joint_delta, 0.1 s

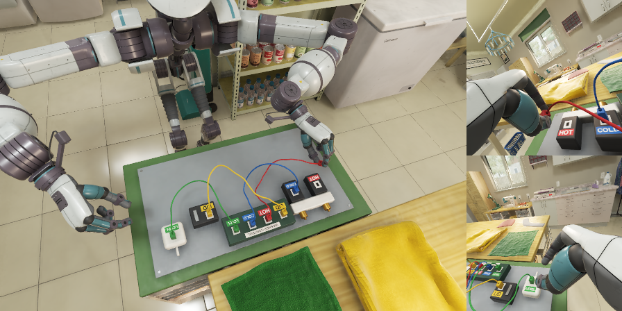R joints 151 75 -104 103 105 -43 46, 788 -339 205, 12 66 -74, 99 -12 6, 13, tips 22 34 154, 23 82 155, 9 54 93. L joints 133 62 -95 126 21 -83 94, 798 289 121, 56 14 -82, -75 -34 -57, 1, tips 21 -43 152, 25 -73 155, 9 -56 79. Torso joints 288. Base. Camera 1080 -190 840, -48 24 -85, 37 93 5

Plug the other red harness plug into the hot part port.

R500500500500501500500499t500500500i500500500m500500500 L470474533478487453619499t503490497i501510497m500500501 B500500500
